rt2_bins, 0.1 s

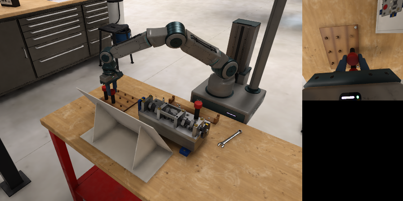R 514 -440 89, 0 0 -100, 100 3 0, 35. Base. Camera 1190 402 783, -63 -52 -58, -64 77 0

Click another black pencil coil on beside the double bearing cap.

0 128 128 133 128 128 128 197 128 128 128
